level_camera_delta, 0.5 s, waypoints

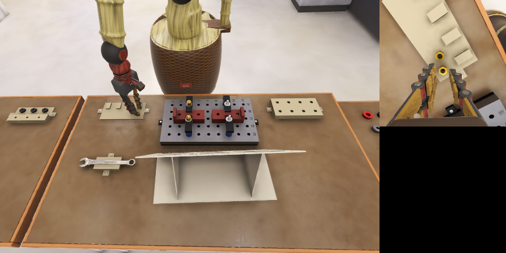R -261 656 582, 0 100 0, 53 1 85, 24. Base. Camera 709, -3 81 59, 100 4 0

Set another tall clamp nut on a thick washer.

R500522501500499500500 B500500500
